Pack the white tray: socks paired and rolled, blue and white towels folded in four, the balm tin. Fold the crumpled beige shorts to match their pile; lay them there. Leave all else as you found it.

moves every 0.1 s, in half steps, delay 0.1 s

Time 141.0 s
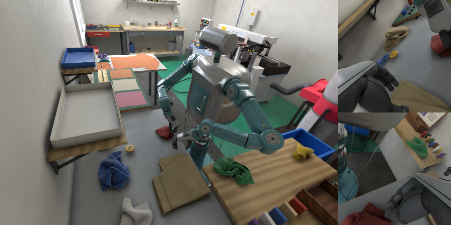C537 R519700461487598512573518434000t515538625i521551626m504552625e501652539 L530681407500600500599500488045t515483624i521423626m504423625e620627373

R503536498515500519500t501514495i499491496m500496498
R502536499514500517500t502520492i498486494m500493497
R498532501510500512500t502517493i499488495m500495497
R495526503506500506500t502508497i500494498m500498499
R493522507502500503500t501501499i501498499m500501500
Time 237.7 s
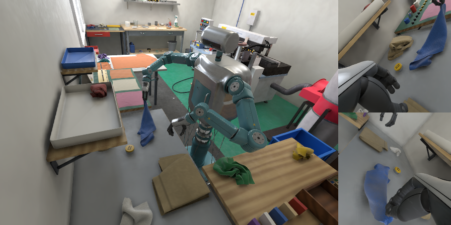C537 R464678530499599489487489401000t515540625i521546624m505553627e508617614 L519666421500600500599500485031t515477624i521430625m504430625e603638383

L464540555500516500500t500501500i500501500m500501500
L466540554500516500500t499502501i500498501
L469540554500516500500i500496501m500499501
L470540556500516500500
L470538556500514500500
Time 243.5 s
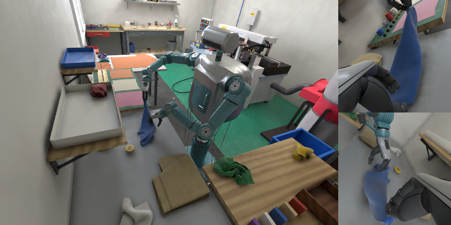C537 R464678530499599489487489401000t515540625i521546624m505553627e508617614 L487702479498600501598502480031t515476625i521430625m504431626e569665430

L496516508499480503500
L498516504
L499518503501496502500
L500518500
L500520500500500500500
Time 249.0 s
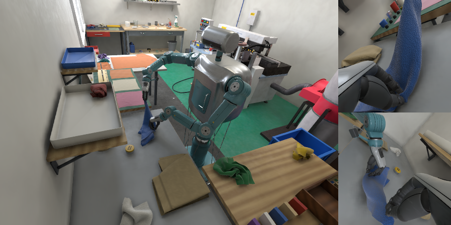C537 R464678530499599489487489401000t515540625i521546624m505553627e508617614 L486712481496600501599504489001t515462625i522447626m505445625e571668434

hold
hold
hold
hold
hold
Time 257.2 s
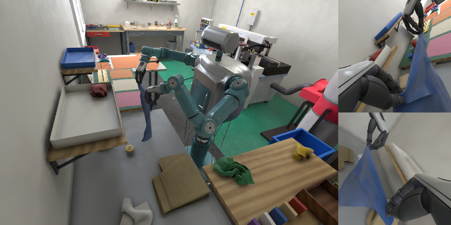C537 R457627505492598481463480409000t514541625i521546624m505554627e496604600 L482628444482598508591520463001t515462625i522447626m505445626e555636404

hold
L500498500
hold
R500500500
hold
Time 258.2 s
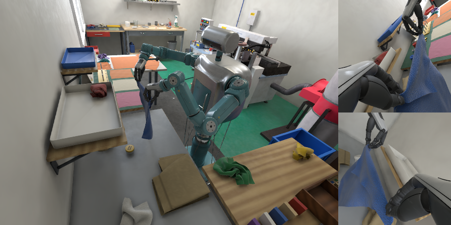C537 R456623503492598481462479410000t514541625i521546624m505554627e494603598 L482623441481598508590521462001t515462625i522447626m505445626e555633403

hold
hold
hold
hold
hold
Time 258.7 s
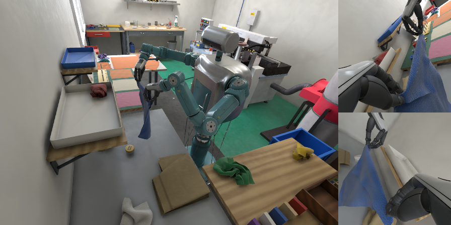C537 R456623503492598481462479410000t514541625i521546624m505554627e494603598 L482623441481598508590521462001t515462625i522447626m505445626e555633403

hold
hold
hold
hold
hold
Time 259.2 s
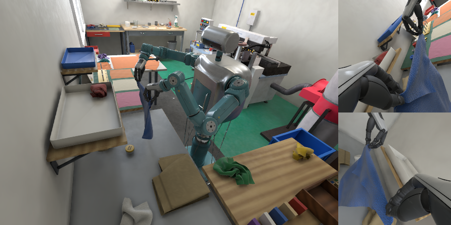C537 R456623503492598481462479410000t514541625i521546624m505554627e494603598 L482623441481598508590521462001t515462625i522447626m505445626e555633403

hold
hold
hold
hold
hold
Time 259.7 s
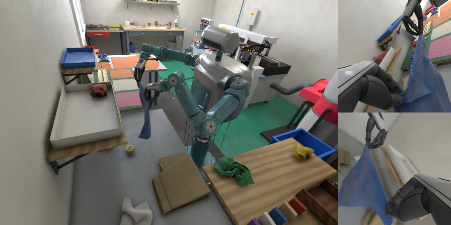C537 R456623503492598481462479410000t514541625i521546624m505554627e494603598 L482623441481598508590521462001t515462625i522447626m505445626e555633403

hold
hold
hold
hold
hold
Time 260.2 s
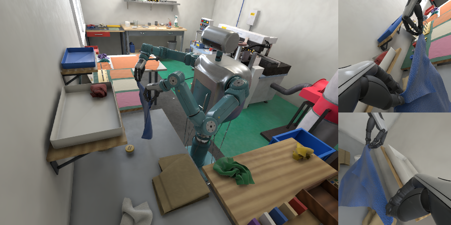C537 R456623503492598481462479410000t514541625i521546624m505554627e494603598 L482623441481598508590521462001t515462625i522447626m505445626e555633403

hold
hold
hold
hold
hold
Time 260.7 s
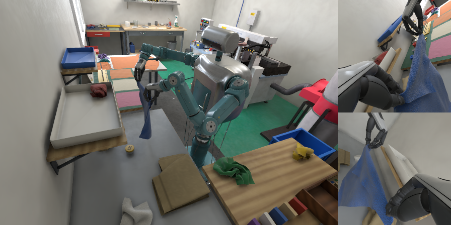C537 R456623503492598481462479410000t514541625i521546624m505554627e494603598 L482623441481598508590521462001t515462625i522447626m505445626e555633403

hold
hold
hold
hold
hold
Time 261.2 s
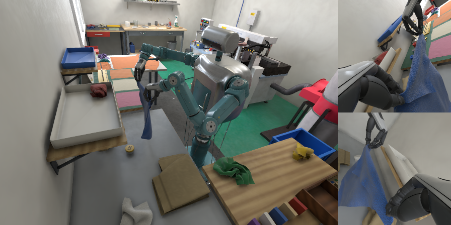C537 R456623503492598481462479410000t514541625i521546624m505554627e494603598 L482623441481598508590521462001t515462625i522447626m505445626e555633403

hold
hold
hold
hold
hold
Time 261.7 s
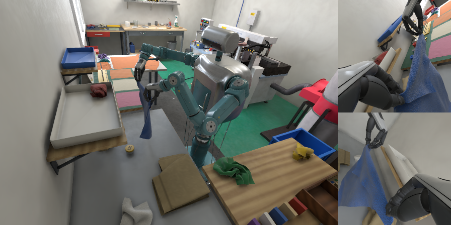C537 R456623503492598481462479410000t514541625i521546624m505554627e494603598 L482623441481598508590521462001t515462625i522447626m505445626e555633403

hold
hold
hold
hold
hold
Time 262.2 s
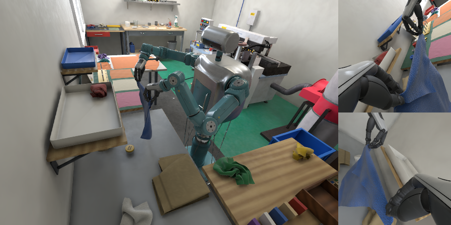C537 R456623503492598481462479410000t514541625i521546624m505554627e494603598 L482623441481598508590521462001t515462625i522447626m505445626e555633403

hold
hold
R497500499 L497500499
R481502493500498500500 L488502496
R464504485500494500500 L478504495500498500500
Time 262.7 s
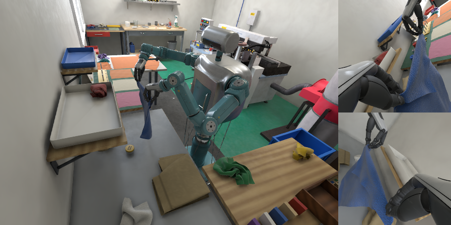C537 R455623502492598481463479410000t514541625i521546624m505554627e494603597 L481623441481598508590521462001t515462625i522447626m505445626e554633403

R457506483500492500500 L475506495
R460508486500494500500 L478508495500498500500
R467508490500494500500 L484510498
R476510492500494500500 L488510501500498500500
R481512493498494501500 L492510503
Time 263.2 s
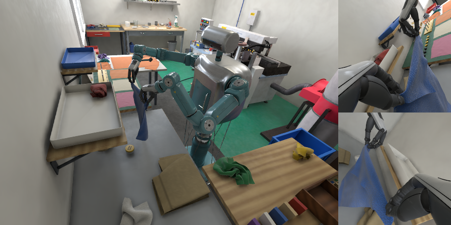C537 R446625499494598480468479408000t514541625i521546624m505554627e491604590 L476625440481598508591520463001t515462625i522447626m505445626e553632404

R486512497499494503500 L495512503500498500500
R496512501501494502500 L501512504500498500500
R502514503502494499500 L507514507500498500500
R506516506502494499500 L512516511499498498500
R507518507503496501500e503500508 L516518513
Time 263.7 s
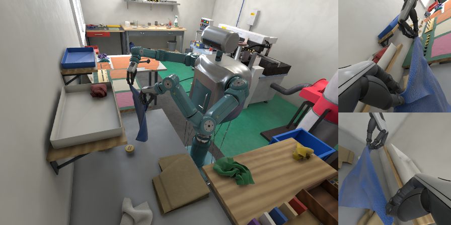C537 R445629499495598480474480406000t514541625i521546624m505554627e490607588 L476629442482598507592520465001t515462625i522447626m505445626e554635405

R509520511504496499500e505500511 L520520516499498498500
R512522511503496498500e505504511 L523522516499498498500
R513524513502496499500 L525524517
R512524514502494499500 L525524520499500496500
R514524514503494498500 L526526521499498496500
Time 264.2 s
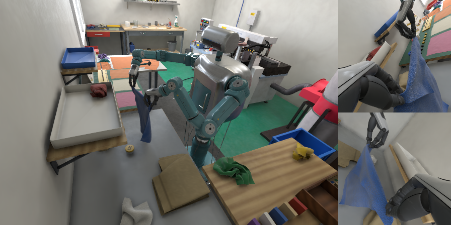C537 R447634502495598482477482404000t514541625i521546624m505554627e491607591 L482635446483598506592518466001t515462625i522447626m505445626e557639405

R516526513504496499500 L524526522498498497500
R518528517504496499500 L527530523498500497500
R519530518504494499500 L530532523499500496500
R520532520 L532534527499498496500
R523532521503496498500 L530534528499498496500
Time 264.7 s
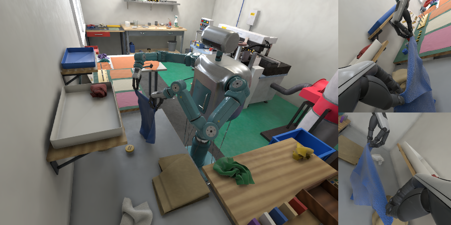C537 R452643507497599486481486403000t514541625i521546624m505553627e494611596 L490643452486599505594514468001t515462625i522447626m505445626e561646406

R524532522503494498500 L532536530499500496500
R524532522504494499500 L533538528498500497500
R523532521504496499500 L532538527498498497500
R522532519504496499500 L529536526499498496500
R520532520504496499500 L529536526499500496500
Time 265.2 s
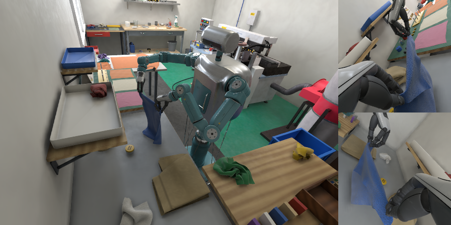C537 R459651512498599489486489402000t514541625i521546624m505553627e498613602 L498653460490599504594511469001t515462625i522448626m505445626e566652409

R522530519504496499500 L528536525499500496500
R522530519 L527538523498500497500
R521532517503498498500 L527538523498498497500
R521532517503496498500 L527538523499498496500
R523530516504496499500 L527538523499500496500
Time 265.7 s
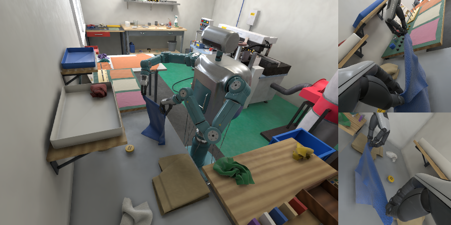C537 R465660517499600493488492401000t514541625i521546624m505553627e501615607 L506663466493600503595507470001t515462625i522448626m505445626e571658411

R523530516 L526538521499500496500
R522532519504498499500 L528538520498500497500
R521532517504496499500 L528540520498500497500
R520528516504496499500 L525538520499500496500
R514518510 L515524512
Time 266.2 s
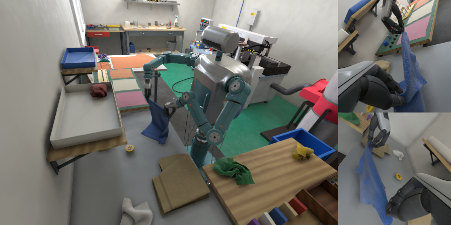C537 R470668522500600496491496400000t514541625i521546624m505553627e505616610 L513674472496600501595504470001t515462625i522448626m505445626e577662414

hold
hold
L500500500
hold
hold
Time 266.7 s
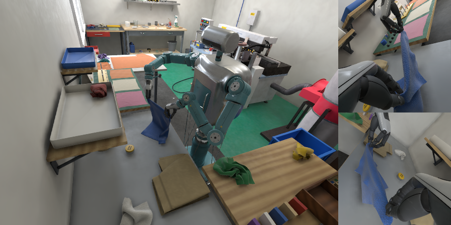C537 R471669523500600497491497400000t514541625i521546624m505553627e505616611 L513675472497600502595504470001t515462625i522448626m505445626e578663414

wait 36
Lt504470486i498516492m500508495
Lt502490495i499500498m500498498
Lt501509499i500486500m500488500
Lt501514500i502485500m500487501
Lt500517500i501485500m500488501
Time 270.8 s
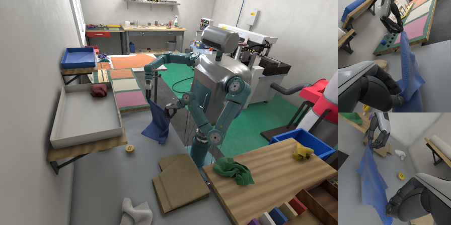C537 R471669523500600497491497400000t514541625i521546624m505553627e505616611 L513675472497600502595504470011t515464624i521439625m504438625e578663414

Lt500509500i500493500m500495500
Lt500502500i500498500
Li500501500
L500498500
Li500501500
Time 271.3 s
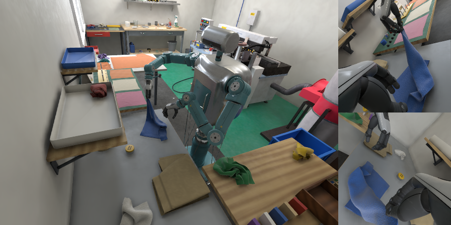C537 R471669523500600497491497400000t514541625i521546624m505553627e505616611 L514675472497600502595503470031t515476625i521430625m504430625e578663414

L501498497
L501498497
L501496497
L501496497
L497492492
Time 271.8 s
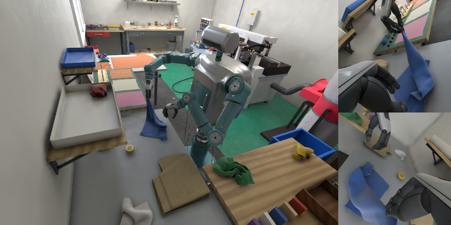C537 R471669523500600497491497400000t514541625i521546624m505553627e505616611 L514674472497600502595504469030t515476625i521431625m504430625e578663414

L492484488
L483482485
L476482485
L470490487
L462500489
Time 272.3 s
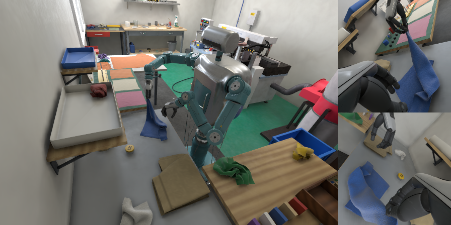C537 R471669523500600497491497400000t514541625i521546624m505553627e505616611 L510670469497600502595503469030t515476625i521431625m504430625e574660412

L454510492500502500500
L448518494500504500500
L442524495498504501500
L440526496498504501500
L438528498501504502500
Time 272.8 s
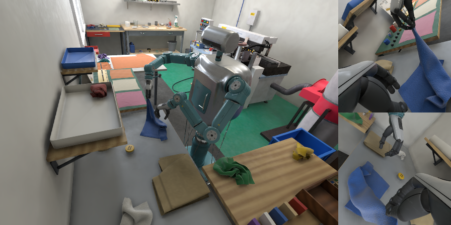C537 R471669523500600497491497400000t514541625i521546624m505553627e505616611 L496674467497600501594503467030t515476625i521431625m504430625e568658415

L441532498501504502500
L448534498
L455532501501502502500
L462532501501502502500
L468534502
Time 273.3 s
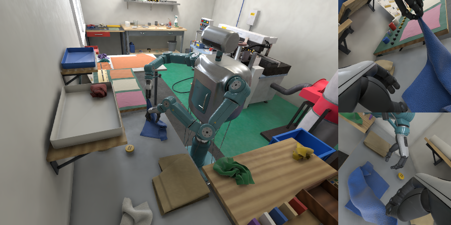C537 R471669523500600497491497400000t514541625i521546624m505553627e505616611 L482683466497600502593503464030t515476625i521431625m504430625e563657419

L472534502
L473536503
L476538504
L478540503
L481542503
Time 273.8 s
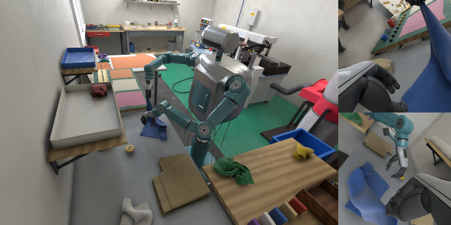C537 R471669523500600497491497400000t514541625i521546624m505553627e505616611 L475693467497600502593503464030t515476625i521431625m504430625e561657423

L482544505
L486546504
L490546507
L493534504
hold
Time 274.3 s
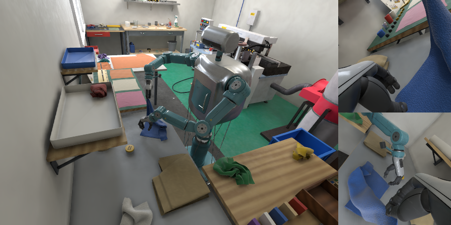C537 R471669523500600497491497400000t514541625i521546624m505553627e505616611 L471704468497600502593503464030t515476625i521431625m504430625e560658428

hold
L502500499
hold
hold
hold
L496510493499496498500
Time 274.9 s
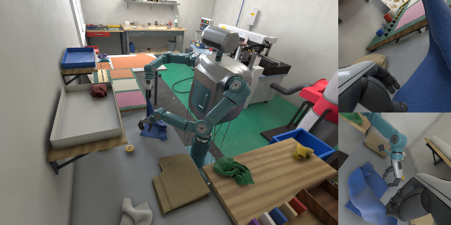C537 R471669523500600497491497400000t514541625i521546624m505553627e505616611 L471705468497600502593504464030t515476625i521431625m504430625e560658428

L491520487499492498500
L490520488500488500500
L493520490501488502500
L498518497
L499516498
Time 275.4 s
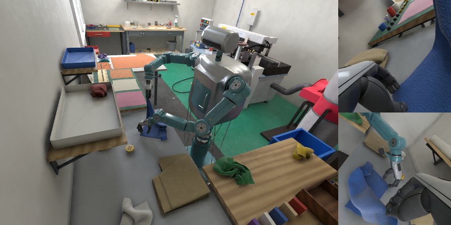C537 R471669523500600497491497400000t514541625i521546624m505553627e505616611 L469710466497600502596503472030t515476625i521431625m504430625e560659430

L498512501
L500512500
L500508500
hold
hold
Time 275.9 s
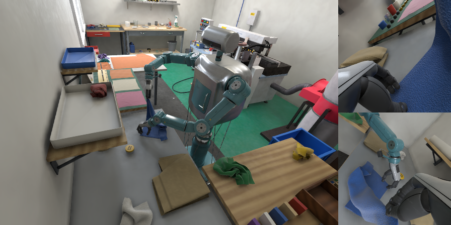C537 R471669523500600497491497400000t514541625i521546624m505553627e505616611 L469712466497600502596504472031t515476625i521431625m504430625e560659431

Lt500496500i500503500m500503500
Lt500494500i500505500m500505500
Li500505500
Lt501494500i500505500m500505500
Lt501494500i500505500m500505500
Lt501494500i500505500m500505500
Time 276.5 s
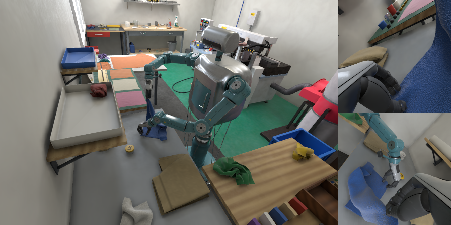C537 R471669523500600497491497400000t514541625i521546624m505553627e505616611 L469712466497600502596504472020t515471625i521437626m504436625e560659431

Lt500494500i500506500m500505500
Lt500493499i500506500m500505500
Lt500493499i500506500m500505500
Lt500493499i500507499m500505500
Li500507499m500505500
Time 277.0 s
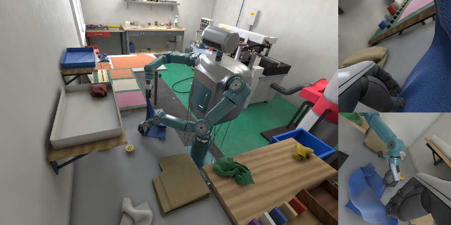C537 R471669523500600497491497400000t514541625i521546624m505553627e505616611 L468712466496600502596504472006t515465625i521443626m504443625e560659431

Lt500498500i500505499m500505500
Lt500499499i500502499m500506499
Lm500506499
L503508498t501491498i499506498m500502499
Lt502479493i498514495m500505497
Lt504468486i498521490m500509494
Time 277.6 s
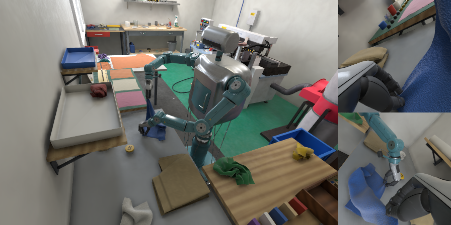C537 R471669523500600497491497400000t514541625i521546624m505553627e505616611 L468712466496600502596504472002t515464625i521446626m504449626e560659431

Lt504466484i498523489m501511494
Lm501511494
hold
hold
Lt504466484i498522489
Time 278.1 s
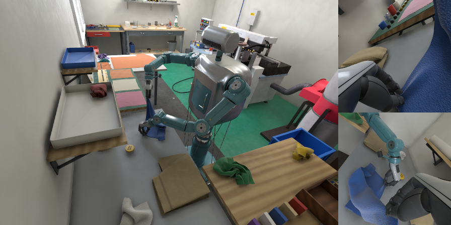C537 R471669523500600497491497400000t514541625i521546624m505553627e505616611 L469712466496600502596504472000t515462625i521448626m502450625e560659431

hold
Li498523489
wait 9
R496496498 L503492491499496498500
R494490494497498499500e496494498 L506476484498492501500
R493486493496496501500e495494496 L506466479499492503500
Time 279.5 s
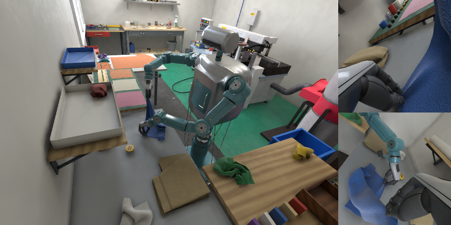C537 R471668522500600496492496400000t514541625i521546624m505553627e505616610 L469710464496600501597504474000t515462625i521448626m502450625e561660429

R493484493e495494496 L507462481501492502500m503510494
R491484494497498499500 L505460482500492500500
R490484492497496499500 L505458482500492500500e503494476
R490484492 L506458479501492502500
R491484489498498501500 L506458479501492502500
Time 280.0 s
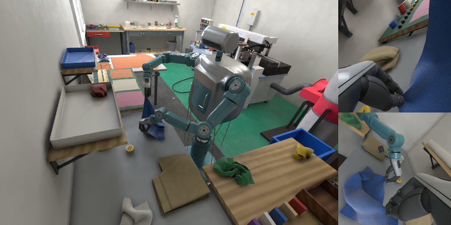C537 R468664520500600493495493400000t514541625i521546624m505553627e503615609 L471699459494600501598506482000t515462625i521448626m504449625e563659424

R491484489496498501500 L506456479499492503500
R489484491496496501500 L506454479499492503500
R487482492 L507454478499494503500
R488480489497496499500 L506454477499492503500
R487480487497496499500 L506452477499492503500
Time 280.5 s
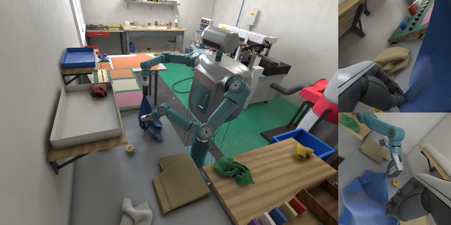C537 R465659517500600490498490400000t514541625i521546624m505553627e501615606 L472687453491600501599509489000t515462625i521448626m504449625e564658419

R487480487497494499500 L506452477499492503500
R487480487 L506452477501492504500
R486480486498496501500 L508450476501492504500
R484478487498496501500 L508448476499492503500
R484478487497494499500 L508448476499494503500
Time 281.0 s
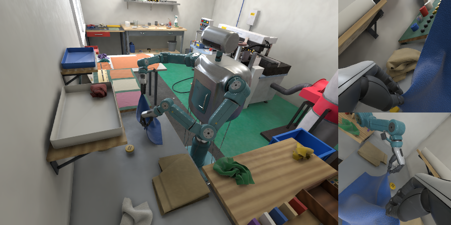C537 R462653513500599488502488401000t514541625i521546624m505553627e498614602 L474673447488599500599512496000t515462625i521448626m504449625e564655415

R483478485497494499500 L508448476501492504500
R482478483496496501500 L508448473501492504500
R483476482496496501500 L508446473499492503500
R483476482498496501500 L507444474499492503500
R481476482498496501500 L508442473501492504500
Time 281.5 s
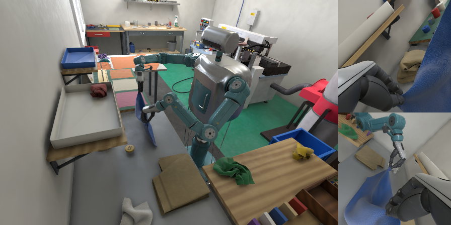C537 R457647509501599486507486401000t514541625i521546624m505553627e494614596 L476659440484599499599516503000t515462625i521448626m504449625e563652411

R481474482497496499500 L509442470501492504500
R481474482497496499500e484484472 L510442472499492503500
R480472480498494501500 L508440473499492503500
R478474481498494501500 L507440471501492504500e491470479
R480474480497496499500 L507444471501494504500
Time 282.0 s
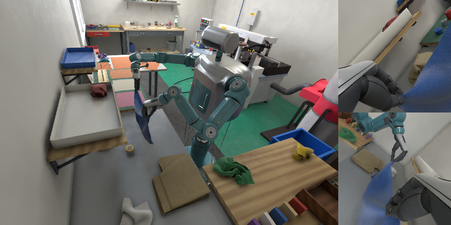C537 R452640504502599483511483402000t514541625i521546624m505553627e490610588 L479643432480598498597520510000t515462625i521448626m504449625e561645406

R487484487 L507464481499496503500
L504486495500498500500
Lm501512494
L498500501
hold
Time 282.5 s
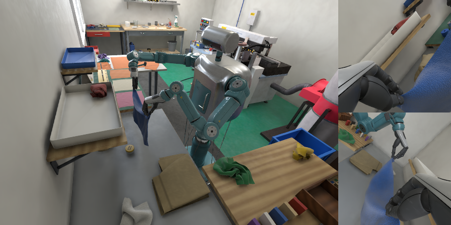C537 R450638502502598483512483402000t514541625i521546624m505553627e489610585 L479638430480598498597521512000t515461625i521448626m502451625e560643405

hold
hold
hold
hold
hold
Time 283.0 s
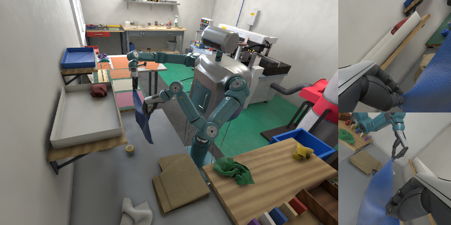C537 R450638502502598483512483402000t514541625i521546624m505553627e489610585 L479638430480598498597521512000t515461625i521448626m502451625e560643405

hold
hold
hold
hold
hold
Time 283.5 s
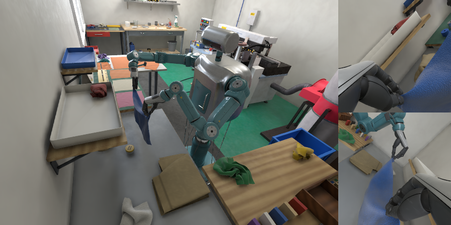C537 R450638502502598483512483402000t514541625i521546624m505553627e489610585 L479638430480598498597521512000t515461625i521448626m502451625e560643405

hold
hold
hold
hold
hold
